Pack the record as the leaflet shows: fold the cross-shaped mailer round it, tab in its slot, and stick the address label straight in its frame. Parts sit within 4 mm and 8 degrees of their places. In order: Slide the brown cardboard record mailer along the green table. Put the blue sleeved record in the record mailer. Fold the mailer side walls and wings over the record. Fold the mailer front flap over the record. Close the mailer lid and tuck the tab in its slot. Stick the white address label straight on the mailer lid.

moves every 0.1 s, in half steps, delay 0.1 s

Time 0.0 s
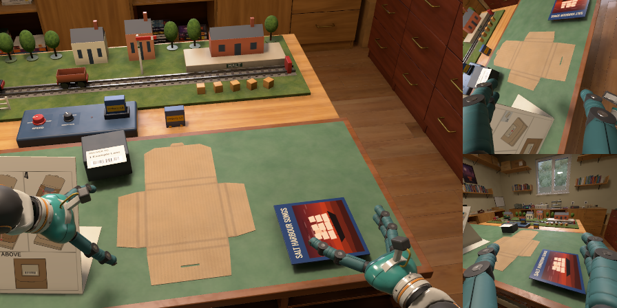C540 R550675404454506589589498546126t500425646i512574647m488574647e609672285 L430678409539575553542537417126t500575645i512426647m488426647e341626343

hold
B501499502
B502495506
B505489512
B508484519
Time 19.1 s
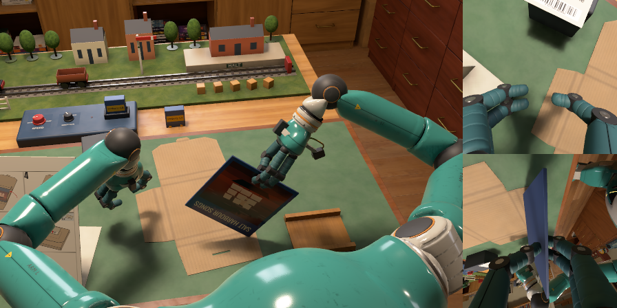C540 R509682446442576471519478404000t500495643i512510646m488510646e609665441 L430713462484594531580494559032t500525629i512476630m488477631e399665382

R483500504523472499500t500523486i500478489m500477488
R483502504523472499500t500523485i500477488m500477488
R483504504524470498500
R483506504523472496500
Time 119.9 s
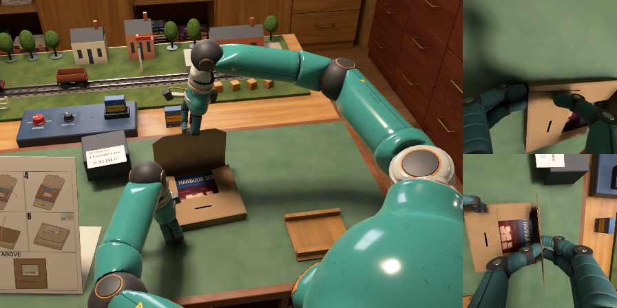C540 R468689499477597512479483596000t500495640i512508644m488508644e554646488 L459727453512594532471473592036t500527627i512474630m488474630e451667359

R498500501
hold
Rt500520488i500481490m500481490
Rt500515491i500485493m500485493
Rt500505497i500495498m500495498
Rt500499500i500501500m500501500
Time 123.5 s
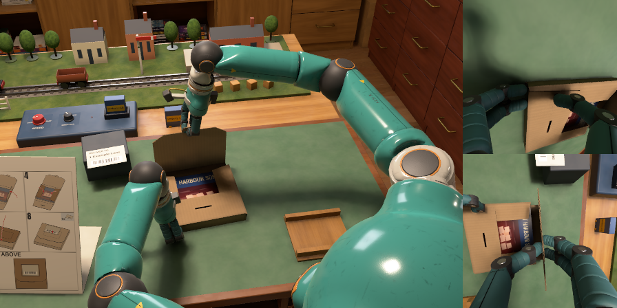C540 R468690499478597512479483596000t500498642i512510646m488511645e555646488 L459727453512594532471473592036t500527627i512474630m488474630e451667359

R511502451530506508500
R513506444535506510500
R513510450536506509500
R511514454535508507500
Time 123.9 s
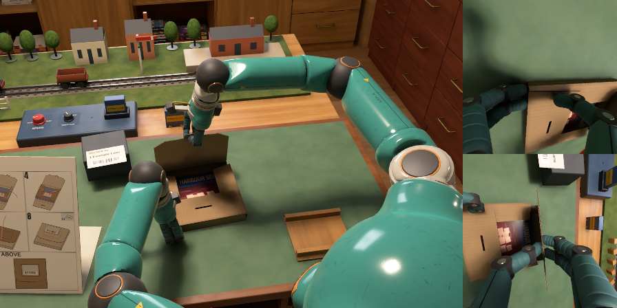C540 R470691491473592530483465592000t500498642i512510646m488511645e558645489 L459727453512594532471473592036t500527627i512474630m488474630e451667359

R509516458533508509500
R506516464529506507500t500523485m500479490
R506516469524504506500
R505516472521504506500 Lt500497501
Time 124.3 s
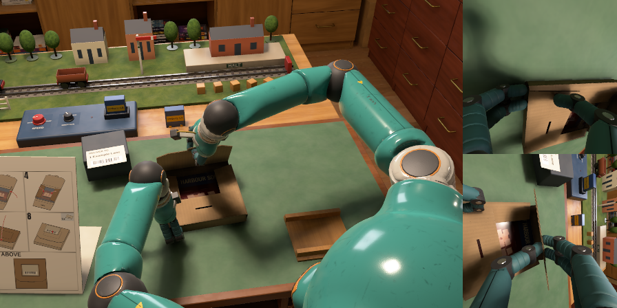C540 R472694482470579554491441580000t500498643i512509645m488511645e554647488 L459727453512594532472473592036t500527627i512474630m488474630e451667359

R505520475519504505500 Li500503499m500503500
R504518476521504503500
R503516479519504505500e467504486
R503514482517504504500e471496488
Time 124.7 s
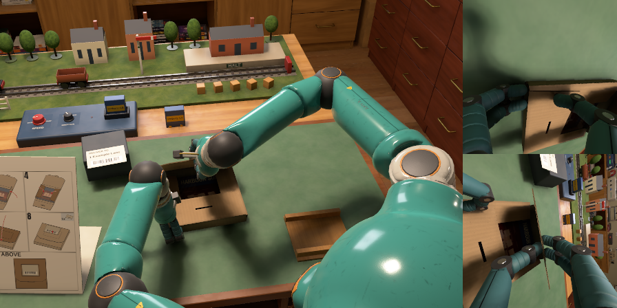C540 R473697477469567567496429570000t500498643i512509645m488511645e549651486 L459727453512594531472473592036t500527627i512474630m488474630e451667359

R503512485513504503500e475496489
R501510486508502501500e478496490
R501508489507502502500e481496490
R501508492507502502500e482494491
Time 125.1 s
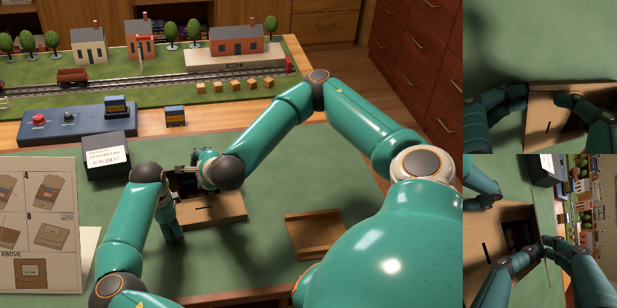C540 R474699474468559574500422562000t500498643i512509645m488512645e543650483 L459727453512594531472473592036t500527627i512474630m488474630e451667359

R500504494508502501500e482490491
R498496507507502499500e489480493
R493484519504502499500e497464497
R490472537503502500500e507448499
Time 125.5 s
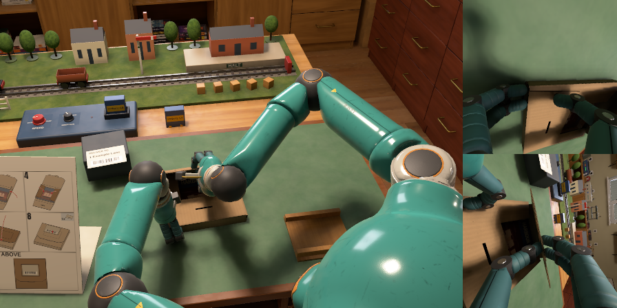C540 R474700473468554578501418557000t500498643i512509645m488512645e540648482 L459727453512594531472473592036t500527627i512474630m488474630e451667359

R486464551504502502500e519448505 Li500503500
R483462561504502502500m500478489 Lt500498502
R485468563506502500500
R485482560508502501500 Lm500502500
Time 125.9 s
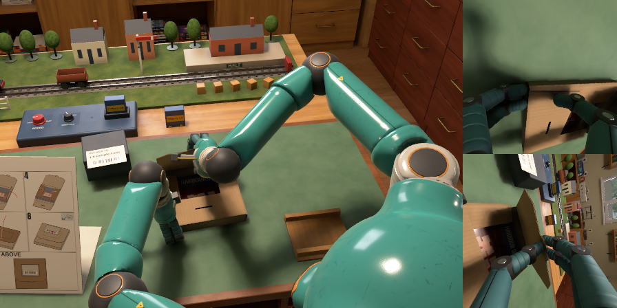C540 R471692483469551580503416555000t500498642i512509646m488512646e544638482 L459727452512594531471473592036t500527627i512475630m488474630e451667359

R485492557510502502500t500522485i500476486m500477487 Li500502500
R485500554514502504500
R484504555518504506500t500521486i500474485m500474485 Lt500499502
R485508557519506505500
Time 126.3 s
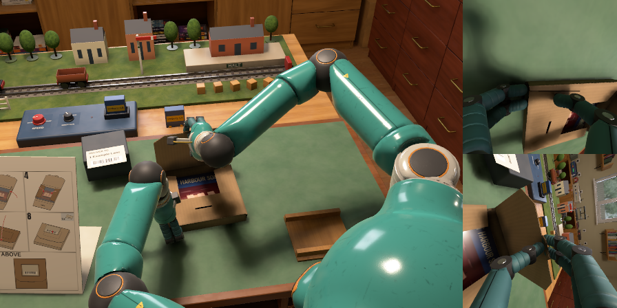C540 R468690495469545583505413549000t500498642i512512647m488515647e547638484 L459727453512594532471473592036t500527627i512475631m488475630e451667359

R485510557519504505500t500520488i500472484 Lm500501500
R485512554519504505500m500471483 Li500501500
R486514548519504505500
R488518544517502504500
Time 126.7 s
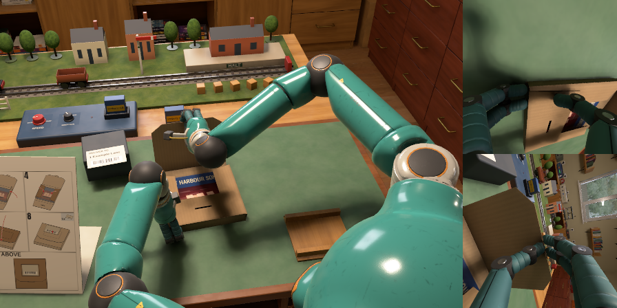C540 R465691508470533590509407537000t500500641i512511647m488515647e545641483 L459727453512594532471473592036t500527627i512475631m488475630e451667359

R488518542514502504500t500518490 Lt500500502
R488524539513502503500e479512491
R491526533511502504500e478504490
R494516521507500502500e486504493
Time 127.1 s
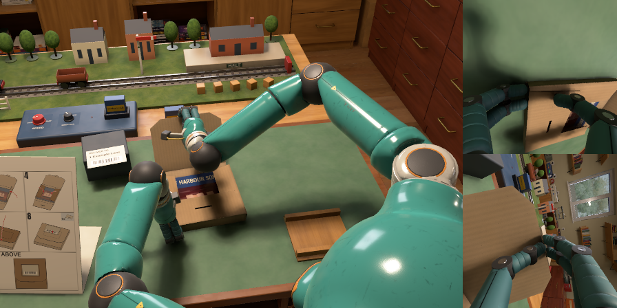C540 R463694517472522593512404527000t500500641i512511647m488515647e541645482 L459727453512594532471473592036t500528627i512475631m488475630e451667359

Rt500516491m500471483e496502498
hold
hold
Rt500515492i500473484
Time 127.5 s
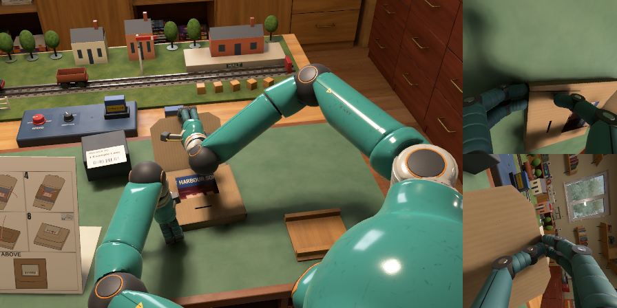C540 R462696519472519594513404524000t500501641i512511647m488515647e540645481 L459727453512594532471473592036t500528627i512475631m488475630e451667359

R500500500t500510495i500481491m500480490
R500494503t500502499i500495498m500495498
R501488504501500502500t500499500i500501500m500501500e497482497
R501486507t500498500i500502500m500502500e502482499
R503486503500500500500t500500499i500500499m500500499
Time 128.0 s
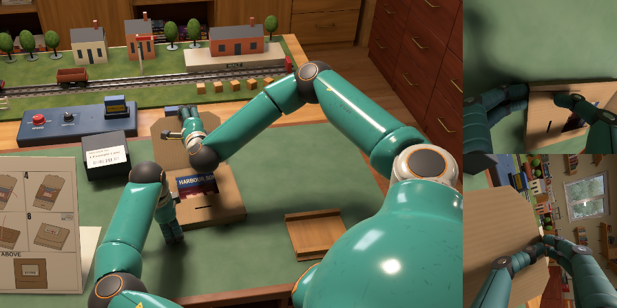C540 R462694519472519594513404524000t500499641i512512647m488516647e540643481 L459727453512594532471473592036t500528627i512475631m488475630e451667359

R505486493496500498500t500499500i500501500m500501500
R508478478490498498500t500493500i500505499m500505499
R517464449485498497500t500478502i500515499m500515499
R522454432481496495500t500485503i500505499m500505499
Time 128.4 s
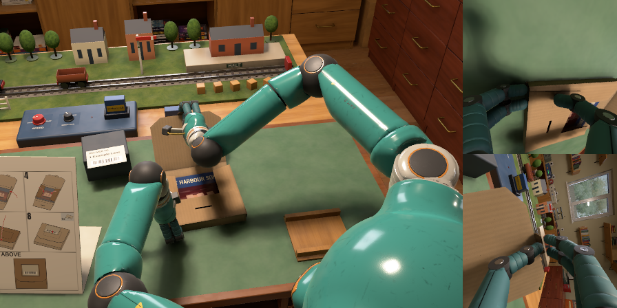C540 R464690516471524593512405529006t500494641i512515647m488519647e542640482 L459727453512594532471473592036t500528627i512475631m488475630e451667359

R515450453479496494500t500483503i500509500m500509500
R506446485479496494500t500491502
R496442511476496494500t500485501i500513500m500513500
R491446533476496494500t500493501i500506500m500506500
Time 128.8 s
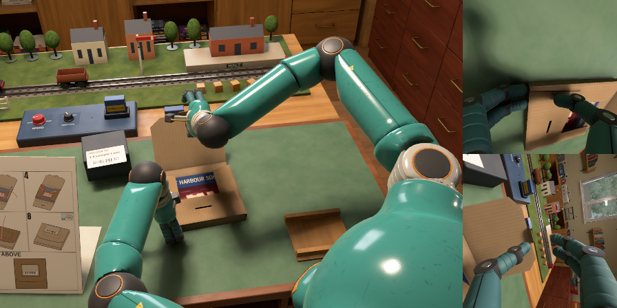C540 R467678508470540587507410543035t500475645i512526647m488529646e549630483 L459727453512594532471473592036t500528627i512475631m488475630e451667359

R489462549476496494500t500488500i500512500m500512500
R483482567475494495500t500494500i500505500m500505500
R475500594475494495500t500487500i500513500m500512500
R473514608478496495500t500495500i500505500m500505500
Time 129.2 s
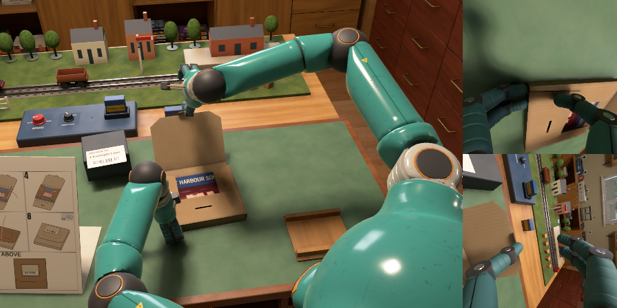C540 R464671520469556577501420559057t500463645i512536647m488540647e555626484 L459727453512594532471473592036t500528627i512475631m488475630e451667359

R479526590481496495500t500488500i500512500m500512500
R485544563483496496500t500495500i500505500m500506500
R488570542489496496500t500488500i500513500m500512500
R493582529490498498500t500495500i500506500m500505500
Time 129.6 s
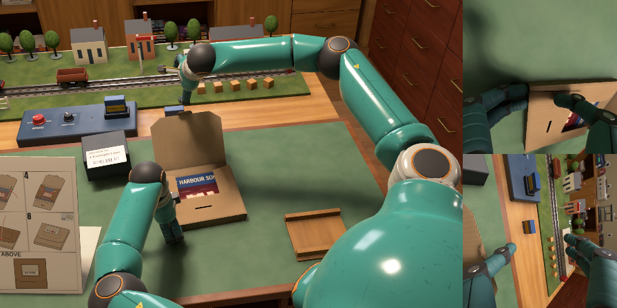C540 R460679537469568567496429570078t500453646i512546647m488550647e551630484 L459727453512594532471473592036t500528627i512475631m488475630e451667359

R497558518490498498500t500488500i500512500m500512500
R500520500490496498500t500494500i500505500m500505500
R507494474487496497500t500485499i500512499m500512499
R511484451486498496500t500479498i500514500m500513500e517474501
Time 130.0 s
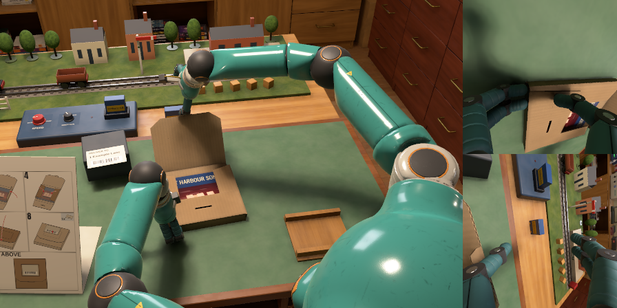C540 R459688539469574560494435576096t500445646i512557647m488560647e549636484 L459727453512594532471473592036t500528627i512475631m488475630e451667359

R514484439485498494500t500479497m500510500e521470500
R516490435483496496500t500488498i500507500m500503500
R514496436483496496500t500499500m500499500
R514504439482496494500t500504502
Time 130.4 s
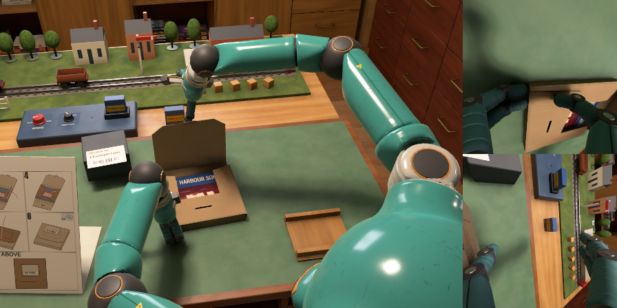C540 R463685525470581551490445583126t500424644i512570647m488570647e553631485 L459727453512594532471473592036t500528627i512475631m488475630e451667359

R513508437482496494500 L499514498499500498500
R512512440481498495500t500503501
R512524443476496494500 L499514498499498498500
R512538446472494492500
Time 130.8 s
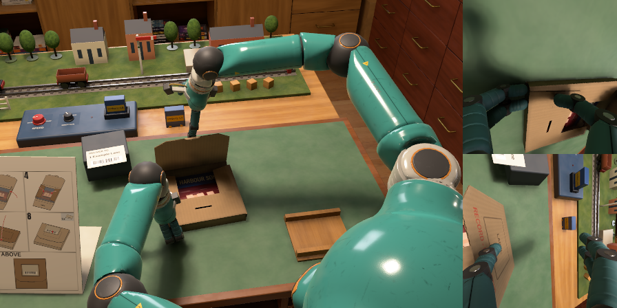C540 R466687511472588538486457589124t500429646i512570647m488570647e556629486 L459727453512594532471472592036t500528627i512475631m488475630e451668359

R509548448471494493500 L499514498500500500500
R508554454472494492500t500499499
R505556459474494493500 L497514497499498498500
R504554468476496494500
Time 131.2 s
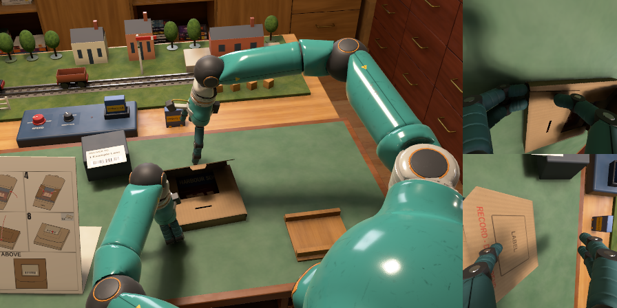C540 R468698499476596517479478595123t500430646i512570647m488570647e557633487 L459727453511594534471471591036t500528627i512475631m488475630e450668358

R504550476478496495500t500498499 L497514497499500498500
R500546484478496495500
R498542494479496494500
R496536501479496494500
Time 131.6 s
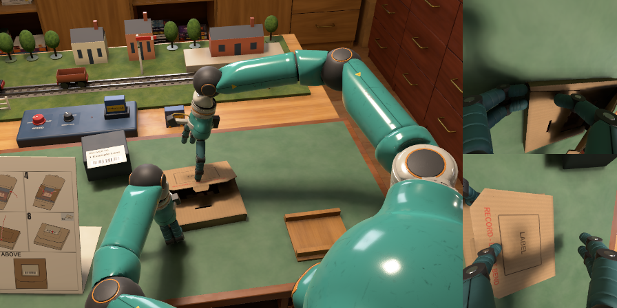C540 R469709494480598500476495597124t500429645i512570647m488570647e555639487 L459727453512593534471470591036t500528628i512475631m488475630e450668358

R495532504481496495500t500499500
R495530504481496495500
R497528503484496493500
R497526503485498492500t500501501 Lm500499500
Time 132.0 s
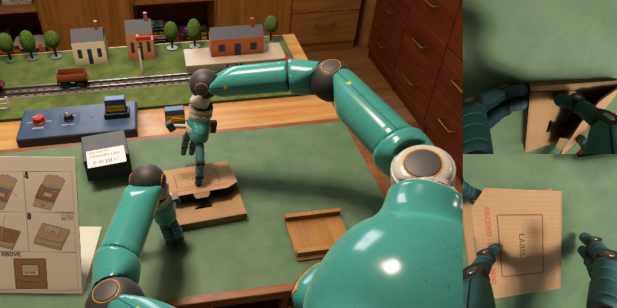C540 R468715494485598484473511596126t500427645i512570647m488570647e550645486 L459727453512593534471470591036t500528628i512475631m488475630e450668358

R497522503488498489500
R497522500490498488500t500502501
R497520500491498489500 Lm500501500
R497516500492498491500t500502501
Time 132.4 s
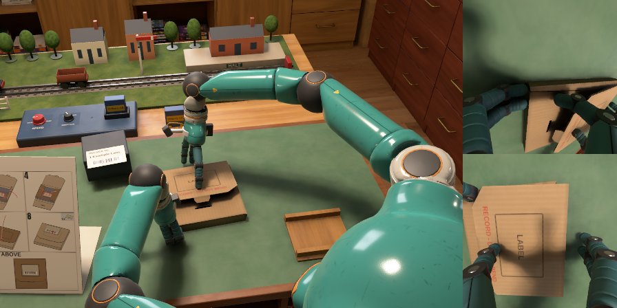C540 R468720494493596475473523594125t500428645i512570647m488570647e542651483 L459727453512593534471470591037t500528628i512475631m488474631e450668358

R497510500
hold
R500508500499500498500t500502500
hold
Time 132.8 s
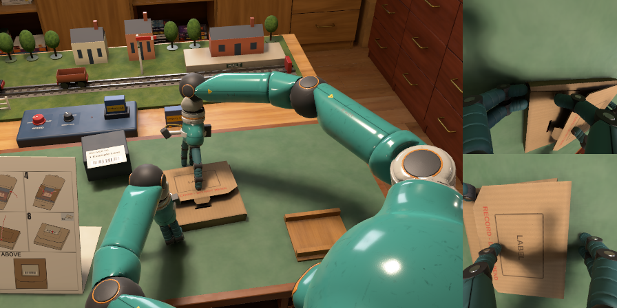C540 R468721493496596473473525593125t500429646i512570647m488571646e538653481 L459727452511593534471470591036t500528628i512475631m488475631e450668358

hold
Rm500499500
R500506500500500500500
R500506497503500500500m500498501
